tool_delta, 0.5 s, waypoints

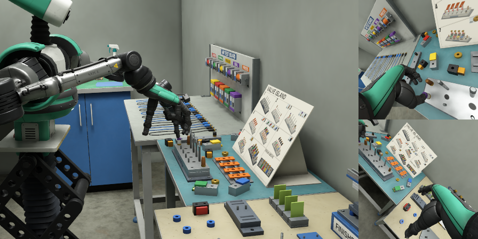R -44 329 1189, 1 100 -1, 91 -1 42, 96, tips 15 -12 123, 23 106 124, 6 106 125, -10 40 66, -21 39 60. L 0 499 1723, 0 100 1, -58 0 -81, 32, tips 15 -23 124, 24 -70 125, 6 -70 125, -10 -40 66, -22 -39 60. Base. Camera 582, -1 25 97, 100 2 0

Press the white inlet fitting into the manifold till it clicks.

R500500500t500500500i499500500m499500500r500500500l500500500 L500494523500500500499t501499500i500500500m500500500r500500499l500500500 B500500500
